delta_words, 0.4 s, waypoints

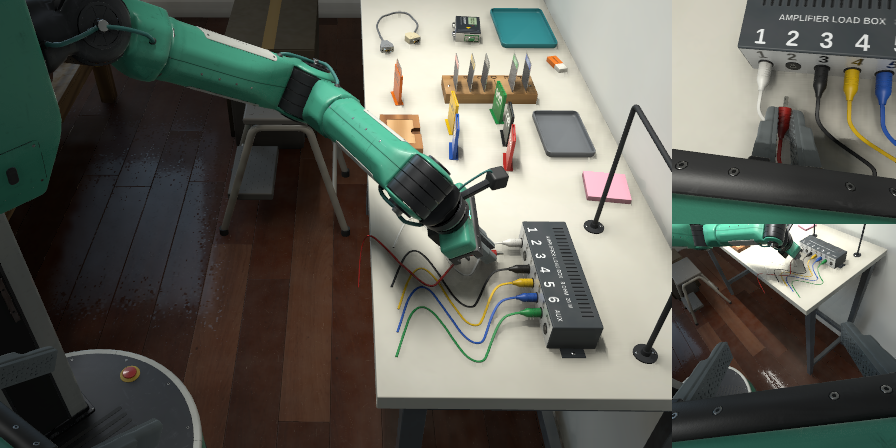R -189 446 299, 51 50 71, 82 -2 -57, 110. L 240 758 782, 60 78 19, 0 24 -97, 13. Camera 790, 0 67 74, 100 0 0

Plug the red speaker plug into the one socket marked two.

R right 0 tipaway 0 L right 25 down 3 near 2 tipaway 9 close 12
